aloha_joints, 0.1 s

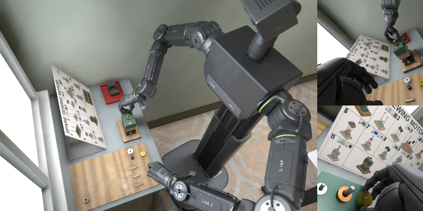R joints -3 57 -38 118 1 -73 89, 382 -314 151, 0 0 -100, 84 -55 0, 19, tips 9 25 104, 22 58 106, 4 54 104, -8 35 47, -18 35 43. L joints 92 42 -133 107 28 6 46, 443 63 256, 7 -28 -96, -24 93 -29, 19, tips 13 -23 105, 20 -55 106, 6 -55 105, -8 -34 55, -18 -33 50. Torso joints 941. Base. Camera 661 303 1220, -34 -44 -83, -85 52 8
[1.612, 0.733, -2.329, 1.872, 0.480, 0.112, 0.801, 0.24, 0.013, -0.023, 0.105, 0.020, -0.055, 0.106, 0.006, -0.055, 0.105, -0.008, -0.034, 0.055, -0.018, -0.033, 0.050, -0.047, 0.988, -0.671, 2.066, 0.024, -1.272, 1.557, 0.23, 0.009, 0.025, 0.104, 0.022, 0.058, 0.106, 0.004, 0.054, 0.104, -0.008, 0.035, 0.047, -0.018, 0.035, 0.043, 0.941, 0.000, 0.000, 0.000]

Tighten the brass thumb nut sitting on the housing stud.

[1.612, 0.734, -2.329, 1.872, 0.480, 0.112, 0.801, 0.25, 0.013, -0.023, 0.105, 0.020, -0.055, 0.106, 0.006, -0.055, 0.105, -0.008, -0.034, 0.055, -0.018, -0.032, 0.050, -0.045, 0.988, -0.672, 2.066, 0.025, -1.270, 1.554, 0.43, 0.011, 0.016, 0.104, 0.020, 0.064, 0.105, 0.004, 0.063, 0.104, -0.008, 0.034, 0.050, -0.018, 0.034, 0.045, 0.941, 0.000, 0.000, 0.000]
